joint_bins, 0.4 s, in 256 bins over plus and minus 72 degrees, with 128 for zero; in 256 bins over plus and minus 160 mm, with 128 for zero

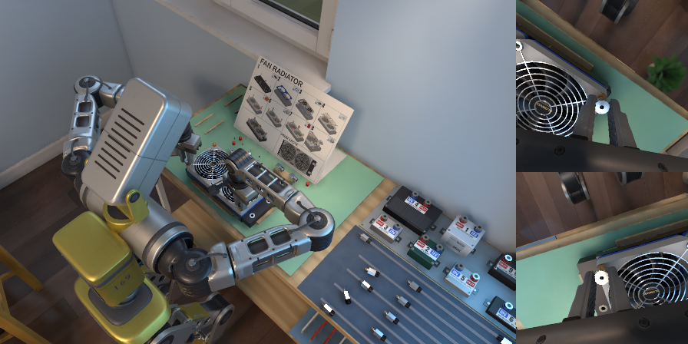R joints 92 31 -92 118 91 -88 94, 349 -73 885, 0 0 -100, 11 99 0, 17. L joints 97 54 -98 124 -88 86 -92, 360 192 884, 0 0 -100, -33 94 0, 17. Torso joints 339. Base. Camera -138 -571 1938, 46 41 -79, 66 -75 0

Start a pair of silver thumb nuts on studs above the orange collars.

130 128 127 128 130 129 214 0 129 128 128 128 129 129 40 0 125 128 128 128
